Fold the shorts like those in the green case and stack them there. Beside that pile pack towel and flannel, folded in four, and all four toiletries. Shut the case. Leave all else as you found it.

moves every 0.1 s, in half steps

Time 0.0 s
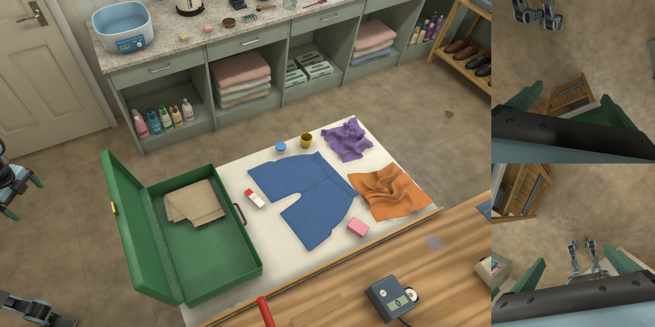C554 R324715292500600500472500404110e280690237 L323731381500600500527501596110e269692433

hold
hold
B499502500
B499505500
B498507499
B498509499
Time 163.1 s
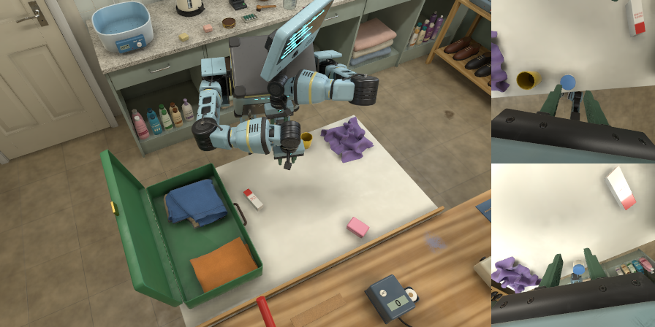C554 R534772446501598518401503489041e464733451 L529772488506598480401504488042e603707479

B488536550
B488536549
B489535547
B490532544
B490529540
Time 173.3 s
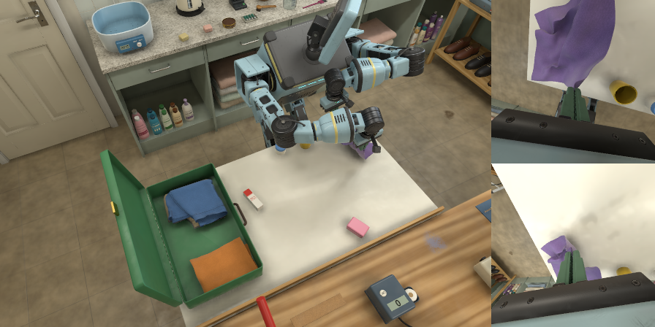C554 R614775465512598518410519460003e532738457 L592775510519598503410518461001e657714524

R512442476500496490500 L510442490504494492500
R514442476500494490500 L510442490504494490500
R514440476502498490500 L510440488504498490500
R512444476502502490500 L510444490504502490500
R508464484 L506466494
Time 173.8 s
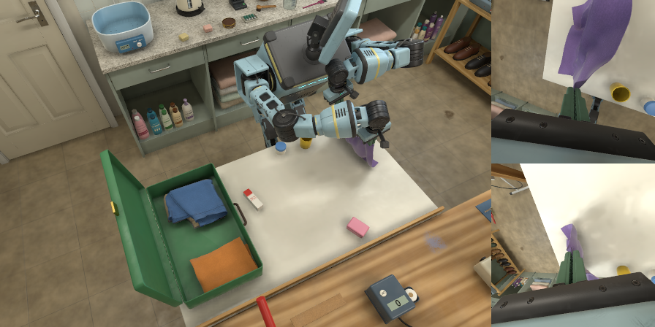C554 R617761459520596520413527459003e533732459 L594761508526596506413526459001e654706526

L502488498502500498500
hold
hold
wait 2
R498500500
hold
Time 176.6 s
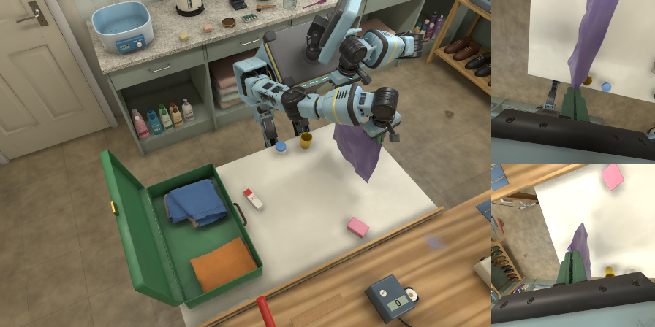C554 R612733438522597511412525459003e541714469 L586733494501600500409501458001e652700529

L502500500500500502500
hold
L500500500
hold
hold
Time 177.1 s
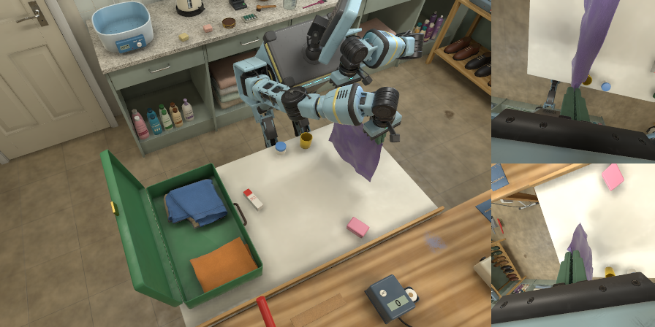C554 R612733438522597510412524459003e541714469 L587733494500600500409500458001e652700529

hold
hold
hold
hold
hold
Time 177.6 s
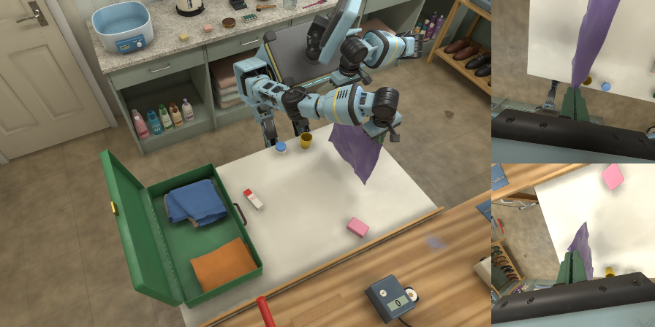C554 R612733438522597510412524459003e541714469 L587733494500600500409500458001e652700529

hold
hold
hold
hold
hold
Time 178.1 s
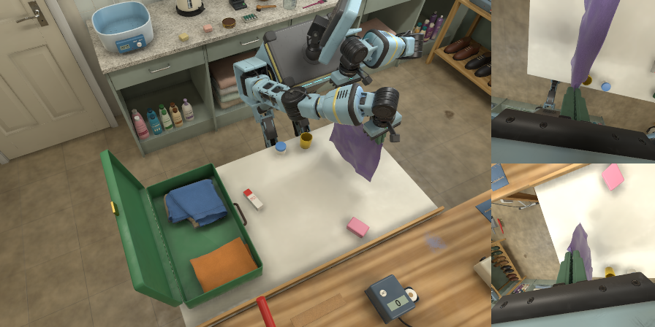C554 R612733438522597510412524459003e541714469 L587733494500600500409500458001e652700529

hold
hold
hold
hold
hold
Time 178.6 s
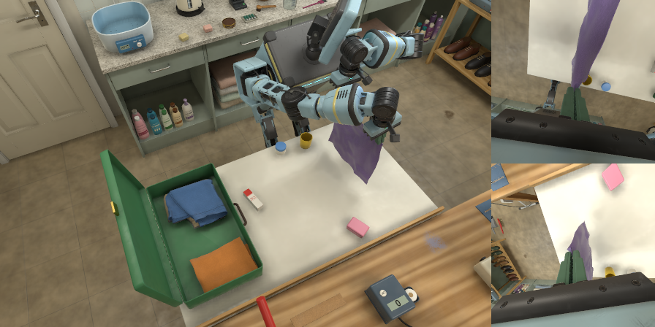C554 R612733438522597510412524459003e541714469 L587733494500600500409500458001e652700529

hold
hold
hold
hold
hold
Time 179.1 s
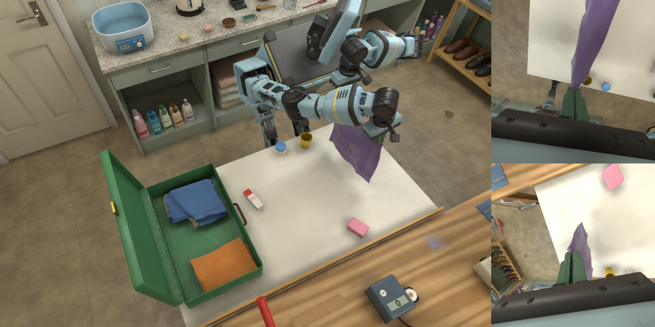C554 R612733438522597510412524459003e541714469 L587733494500600500409500458001e652700529

hold
hold
hold
hold
hold
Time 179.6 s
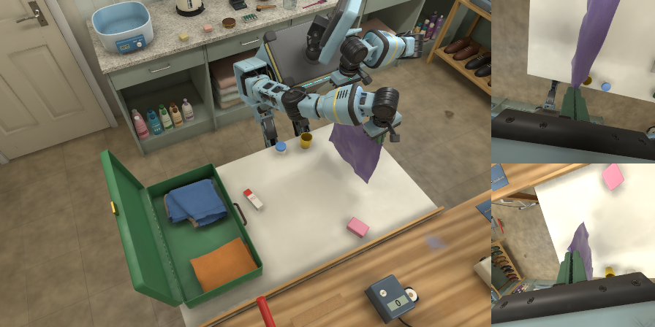C554 R612733438522597510412524459003e541714469 L587733494500600500409500458001e652700529

hold
hold
hold
hold
hold
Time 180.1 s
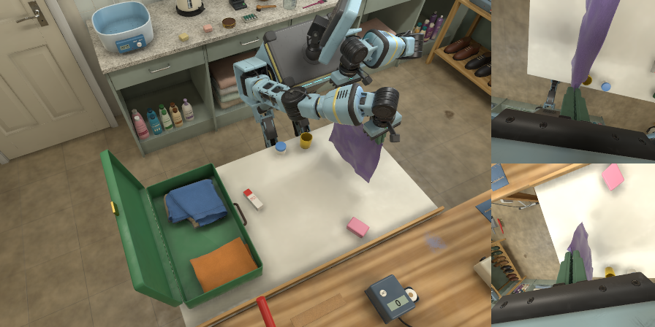C554 R612733438522597510412524459003e541714469 L587733494500600500409500458001e652700529

hold
hold
hold
hold
R502510500 L502510502
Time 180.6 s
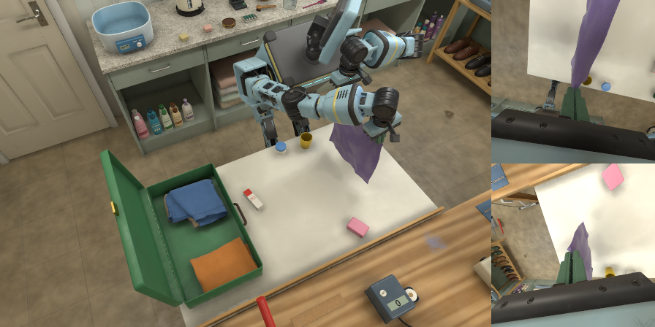C554 R612733438522597510412524459003e541714469 L587733494500600500409500458001e652700529

R506518500 L504518504
R510524500500500498500 L506524506
R512524504502500496500 L510524506
R514524506502500496500 L516524508500500498500
R520524508502500494500 L520524510502500496500
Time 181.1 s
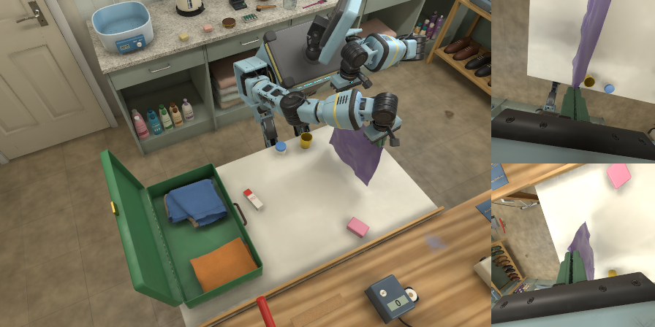C554 R615739439524596511412526459003e540718466 L588738495500600500409500458001e656703530

R526526512504500492500 L526526512502500494500
R530526514506500490500 L530528514504500492500
R536528516506500490500 L534528516506498490500
R538528518504500488500 L536530518506498490500
R538530518504500488500 L538530518504500490500
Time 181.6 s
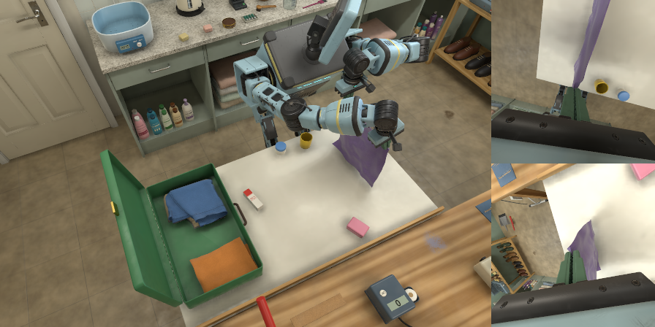C554 R624747443532593515415536461003e541724464 L597747500508600504410509458001e662706531

R536530516506500490500 L536532518504500490500
R534534518506500490500 L534534516504500490500
R534536516504500490500 L534534516504500492500
R532536512504500490500 L534536516506500492500
R532536516504500492500 L532538516506500492500
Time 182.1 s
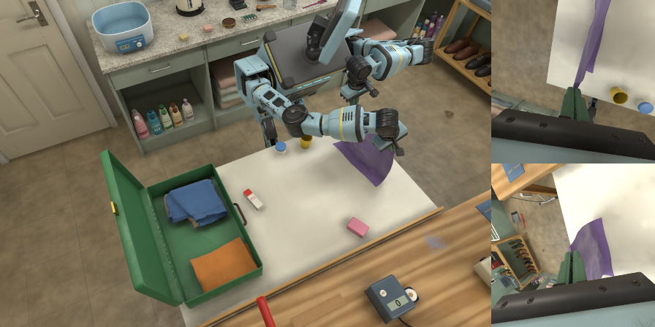C554 R633756448541589519419545462003e543731464 L607756504516598508411518458001e668710534

R532538516504500492500 L532540514504500490500
R534540514504500492500 L532540516504500490500
R534542514504500490500 L534542516504500492500
R534544516502500490500 L534544516504500492500
R532546516504500492500 L534544514504500492500e516514510
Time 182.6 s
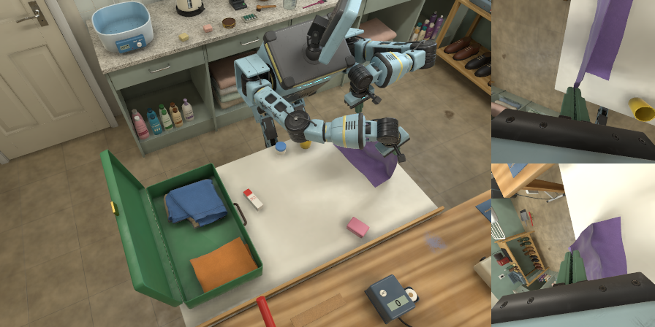C554 R642767452548585522423553464003e545740464 L616767508524596511413527459001e673716536

R530542514504500494500 L530542514504500492500e512502512
R520526508502500496500 L518526510e506496510
L506508504500500498500
hold
hold
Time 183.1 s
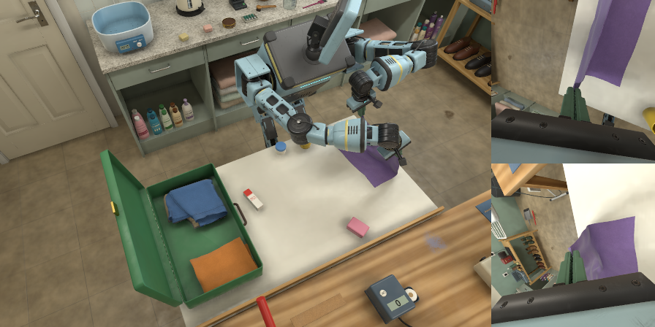C554 R647773454550583524425556465003e548744465 L620773510528595513414531460001e675716538

hold
hold
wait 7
R498514498500498502500 L494512496500498502500
R494526496498496504500 L488524494498496504500
R492530494 L486530492498496504500
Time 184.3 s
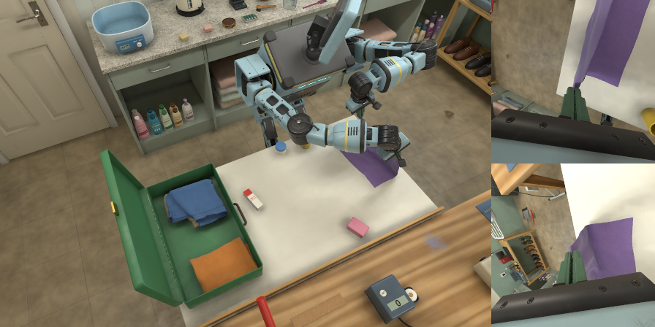C554 R646776453549584524424554464003e548745465 L619776510526596513414529458001e675717537

R492528494498498504500 L484530492498496504500
R492530494498496504500 L482530492498496504500
R492528496498496504500 L484528492498496504500
R488528494498496504500 L484528492498498504500
R486528494498498504500 L482528492498498504500
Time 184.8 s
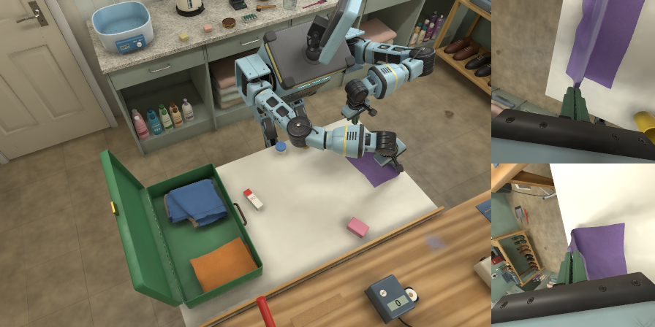C554 R644783452546586524424551461003e547748464 L615783508523597512414525455001e673722533

R486530494498498504500 L480528492498496504500
R488528494498496504500e494506498 L480528490
R486526492498496504500e492502496 L480528492498498502500
R484528492498498504500 L480528492498498504500
R484528492496498504500 L478528490498498504500
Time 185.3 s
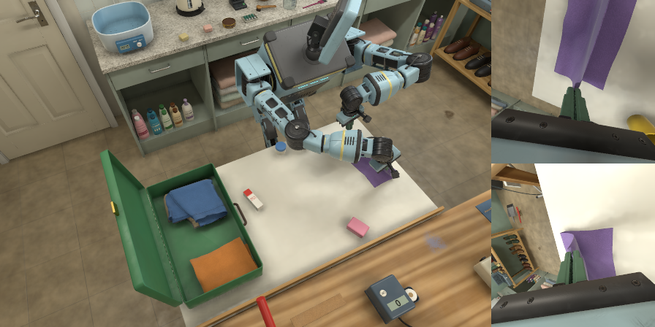C554 R640791450541588523423547457003e545750463 L609791505519598511414522453001e670726528

R484528492496498504500 L478528490498496502500
R482528492498498504500 L478528490498498502500
R480528490498498504500 L476528490498498502500
R478526490498498504500 L474528490498498502500
R478526490498498504500 L474528490498498504500
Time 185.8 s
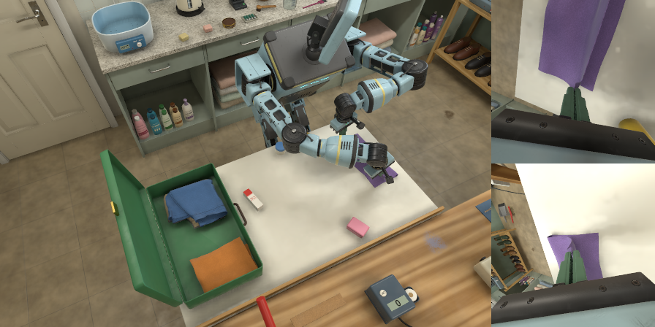C554 R635798448538590522422544455003e541753461 L603798503517598509415519451001e665731523

R478528490498498504500 L474526490
R478526490498498504500 L476524490
R486516494 L484516494e488504490
L494506498e492496496
hold
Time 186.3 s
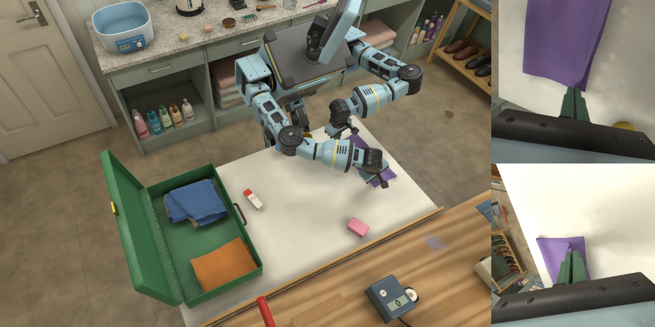C554 R630804446535591521422541453003e538756460 L598804500516598509415518450001e662733520

L500500500500498502500
hold
hold
hold
R496506498498500504500 L494506498
R494512496496498506500 L488512496500498500500
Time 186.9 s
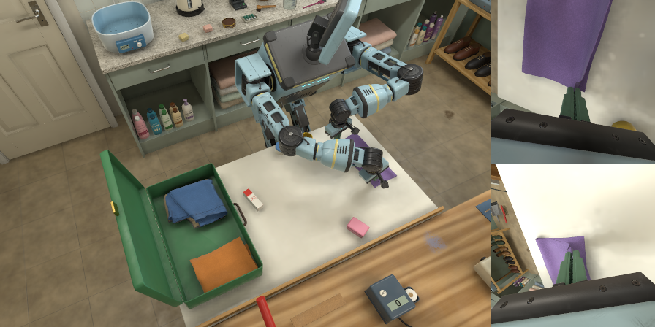C554 R630804446534592521421540453003e539756460 L597804500515599509415517449001e661734520

R492514494494498508500 L486516494
R492514494494498508500 L488514494500498500500
L492508496500498500500
hold
hold
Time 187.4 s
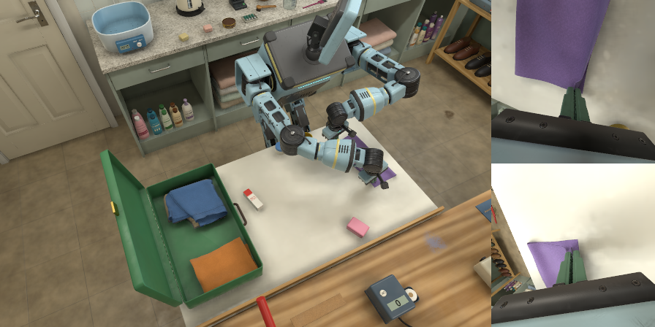C554 R628807445529594518420534450003e540755461 L595807499515599509416517448001e659735518

hold
R498498498500500500517 L498498500500500500518
R496496496500500500522 L494496498500500500523
R494494496 L494496496
R494494496500500500512 L494496496500500500508
R494494496 L494496496
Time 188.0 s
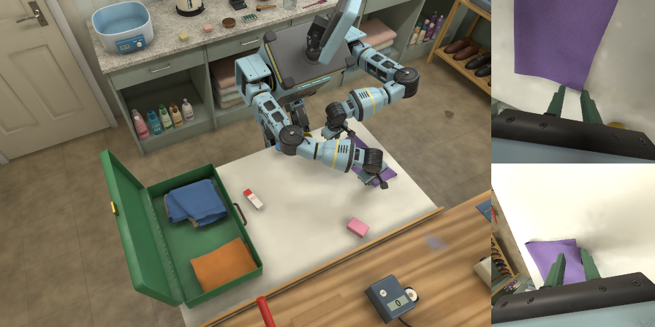C554 R627806444529594518420534450030e539755460 L594806498515599509416517448030e658735517

R494494496 L494496496
L496496496
R498496500 L500494498
R496478502 L504478500
R494456504 L506458502
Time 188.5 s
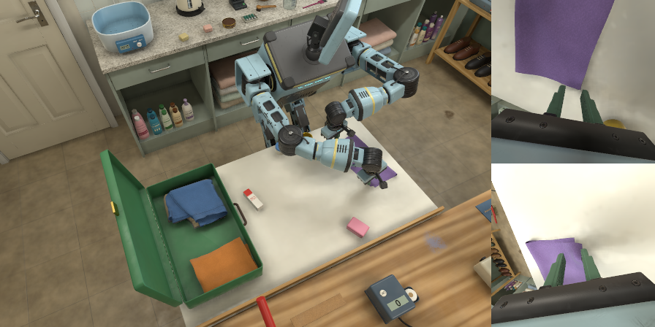C554 R626803444529594518420534451030e538754460 L593804498515599509416517448030e657734517

R490446510 L510446504
R486446514 L516446506
R480448518 L524446506
R480450520 L528450506
R486470514 L518470504
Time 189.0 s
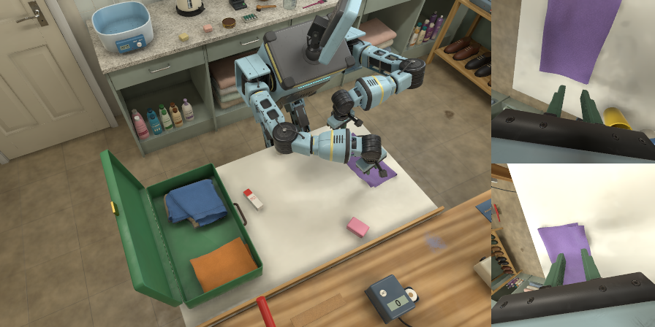C554 R622789448529594518420534451030e532747457 L598789499515599509416517448030e662726522

hold
L500500500
hold
R498500502500502500503 L504500502500502500503
R488500510502512502500 L518500510498512502500
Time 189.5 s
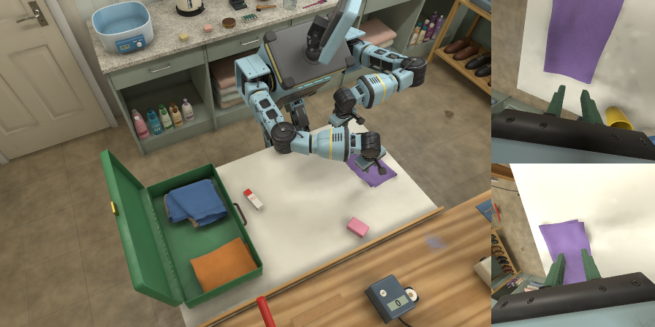C554 R621788448529594518420534451033e531747457 L599788500515598509416517449033e663726523

R476500516504524506503 L536498518498526502503
R470502522504530506500 L542496524498532502500
R470502524506532506503 L542498524498532504504
R472504524506532506500 L540500520496532504500e540500540
R476504524506532506503 L538500520496532502503
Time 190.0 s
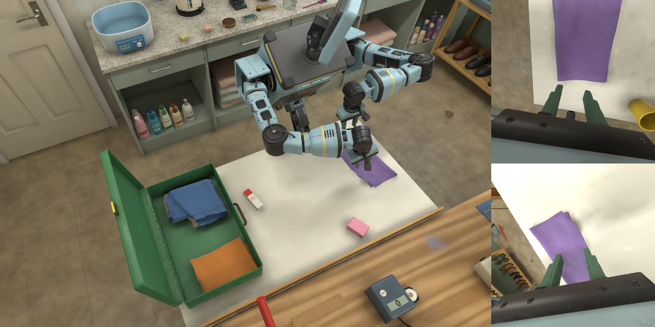C554 R614788454529595514408531476039e522746454 L610788505513599502405513473040e675727532

R476506526506532504500 L536498518498534502500
R474506526506532504503 L536500518498534502503
R476506528506532506500 L534502516498532502500
R478506528504530506503 L532502514498532504503
R480508530504530506500 L530502514498532504500
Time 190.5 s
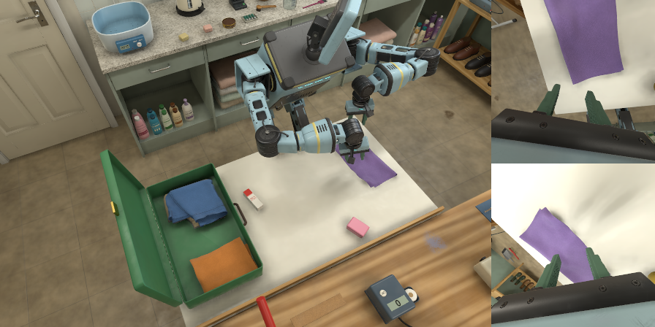C554 R608790461528595510404528503048e516746453 L618788509511599497401511501049e684729544

R480510530506532506500 L528502514496532502500
R480510532506532506500 L528502512496532502500
R482510532506532506500e494492500 L526502510498532504500
R484512532506532506500e496490500 L524504510498532504500
R484512532506532506500 L522506508498532502500
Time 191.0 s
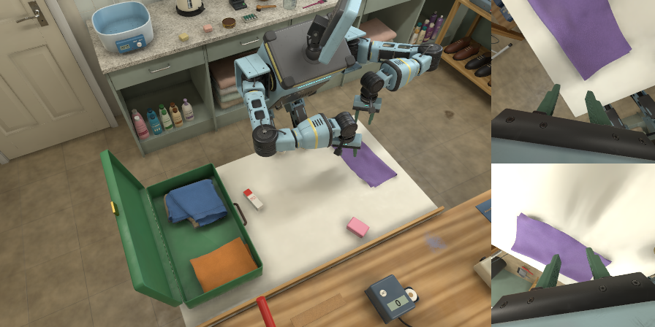C554 R603792469526596506408522533048e513745452 L626788512506599491405508531049e692733555

R484514534506530506500 L520506508498532502500
R486514536504530504500 L520504506496532504500
R488516538504532504500 L518506504496532504500
R488516538506532506500 L516506504498532502500e512508532
R490516540506532506500 L516506504498532502500e510506532
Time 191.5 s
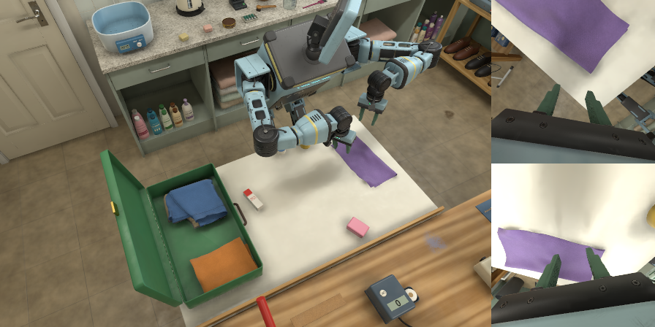C554 R599797480522597504423515562048e514745452 L631790514499599487421507560049e696737565

R490516540506532506500 L514508502496532504500e508510532
R492518542506532506500 L512508500496532504500e508512528
R494518542504532506500 L510508500496532502500e506508522
R494520542504530506500 L508508498498532502500
R494518540504528504500 L508508498498530504500
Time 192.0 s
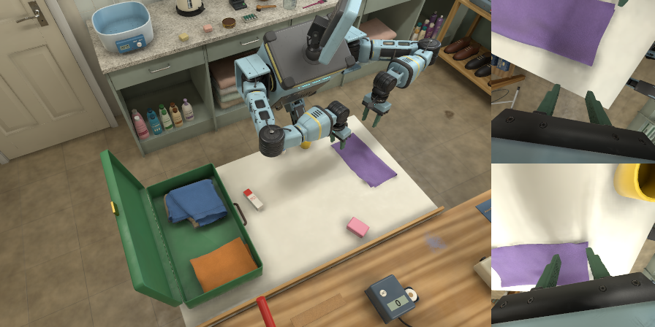C554 R597801491518598502444509582048e519747453 L634792514492599486442507581049e698739572

R496512526504518502500 L504506498498518502500
L502502500
L500500500500502500500
R500500498500500500500 L500500500
hold
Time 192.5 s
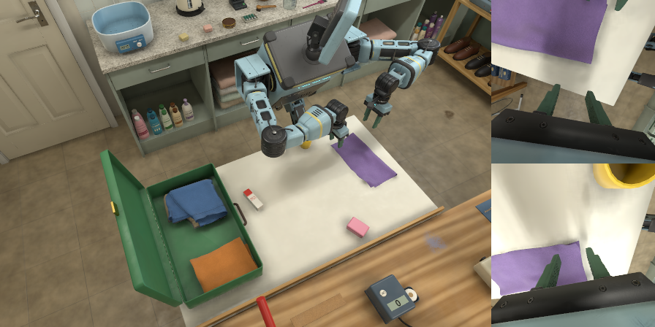C554 R596803495517598502451507587048e521748454 L635793514490598486450507586049e698740574

R500502500
R502512500500500502500
R504522498500500502503
R506526496500500502500
R504526496500500502500
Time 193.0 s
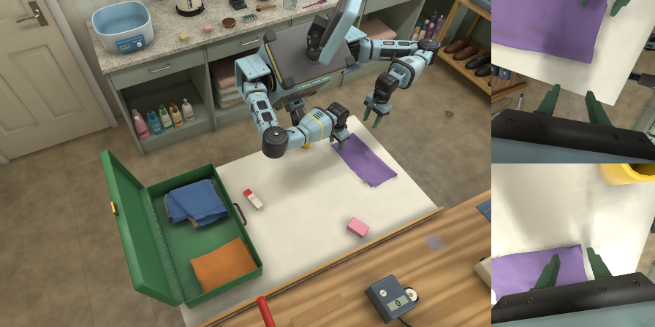C554 R597808494516599502451506587051e522750454 L635793514490598486449507586049e698740574

R502516498
hold
hold
hold
hold
R502500500
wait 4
R500502500
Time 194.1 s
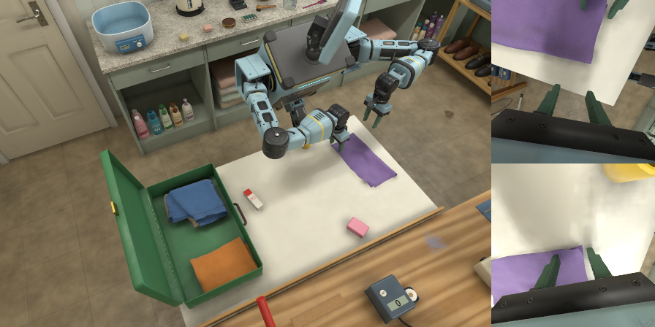C554 R598809494515599502451506587051e523751454 L635793514490598486449507586049e698740574

hold
R500502500
hold
hold
R500504500
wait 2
R502504498500500500495
R502504496500500500491
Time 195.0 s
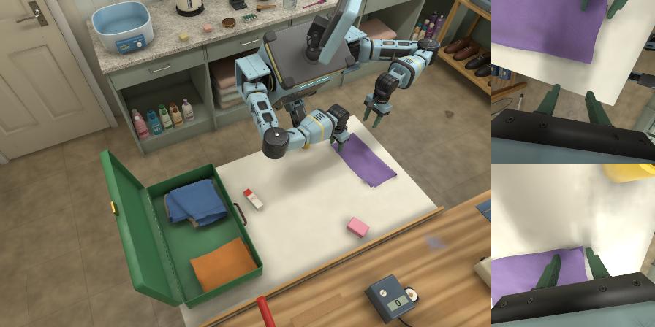C554 R598809494515599503451505587043e523751454 L635793514490598486449507586049e698740574

R504504494
R504504492498500500492
R504504492
R504504492498500498496
R504504490496500498500
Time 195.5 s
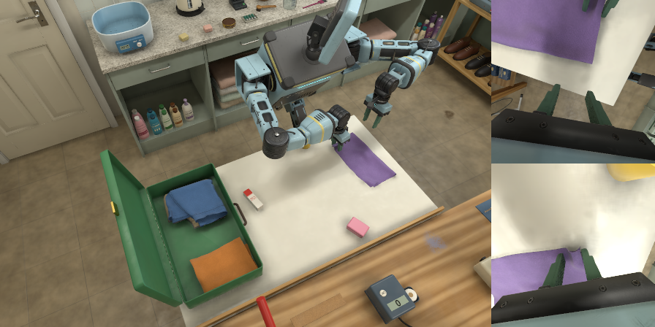C554 R598809493515599502451506587032e523751454 L635793514490598486449507586049e698740574

R504504492496500498493
R504504492496502498500
R506504492496502498496
R506504490496500496500
R506504492494500496494
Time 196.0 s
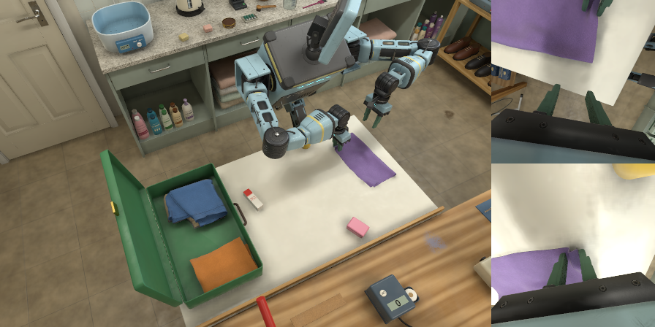C554 R599809492517599499451509587023e523751454 L635793514490598486449507586049e698740574

R504504492494502496500
R506504492492502496494
R506504490490502494500
R506504492490500494493
R506504490492500496493
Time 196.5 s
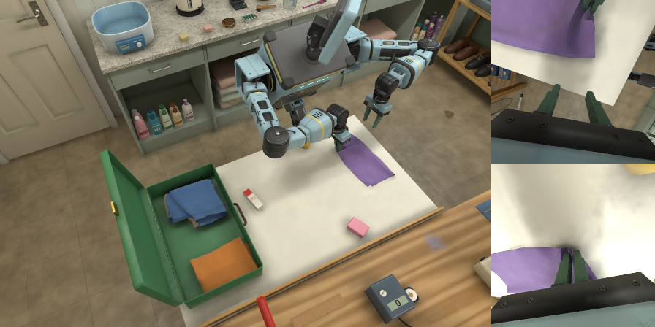C554 R600809490521597492453517586006e523750454 L635793514490598486449507586049e698740574

R504504494496500498500
R502504496
hold
hold
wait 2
R496502504492502494500 L498502498
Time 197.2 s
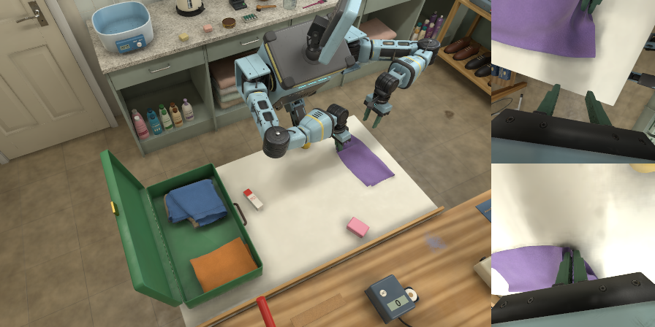C554 R600809489521597490453519586005e523750454 L635793514490598486449507586049e698740574

R492500510484504488500 L496504498
R490498514480504486500e504488500 L496506498
R490496516480504486500 L494506498
R490496516480504486500 L488508496
R490496514480504486500 L482510494500498500500
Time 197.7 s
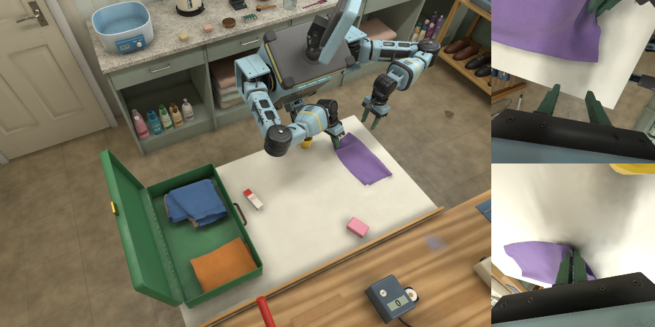C554 R598808493534589471461542582004e525748455 L633795513490598486449507586049e698741572

R490494514480504486500 L478512492
R490492514480504488500 L478512492500498502503
R492492514480504488500 L480512492
R492494512482504488500 L480514492
R494496508488502492500 L478514492498500500500
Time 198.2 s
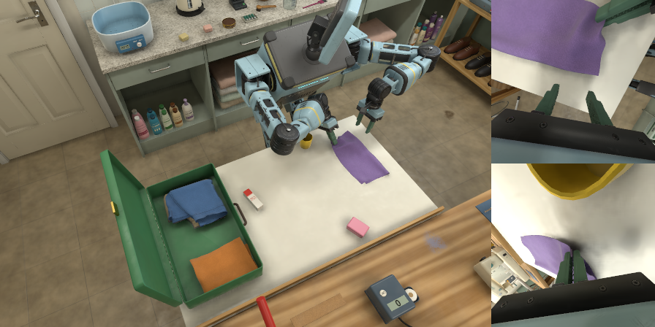C554 R596806496542578455469559574004e531749457 L627798511489598486448507585052e696742565

L478512492
R500500500 L486506496
L496502498500498502500
hold
hold
